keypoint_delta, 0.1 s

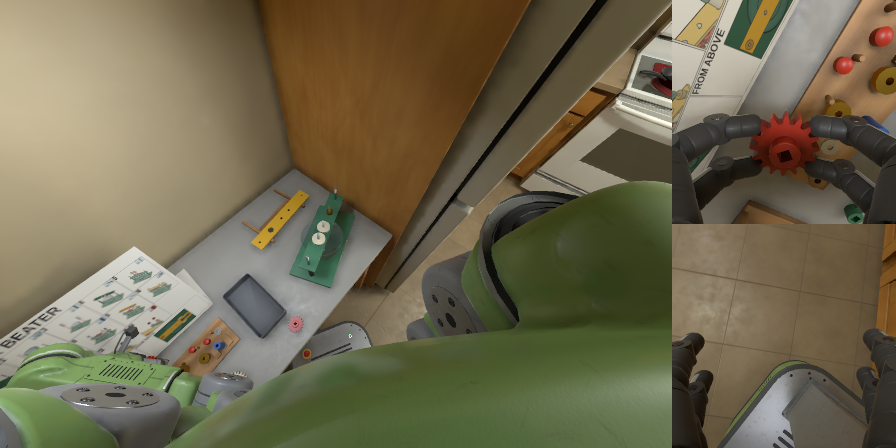R 313 1095 -167, 37 88 -29, -49 -8 -87, 126, tips 18 -74 147, 18 74 147, -18 74 147, -18 -74 147. L -515 733 -34, 0 100 -1, 98 0 -18, 33, tips 19 25 130, 18 -24 129, -18 -24 129, -18 24 129. Base. Head -20 60. Camera 1661, 0 87 50, 100 0 0

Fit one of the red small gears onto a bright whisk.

R500500500i500500500m500500500r500500500 L528493539484500495519501509t500489495i500515494m500516493r500483492 B500500500
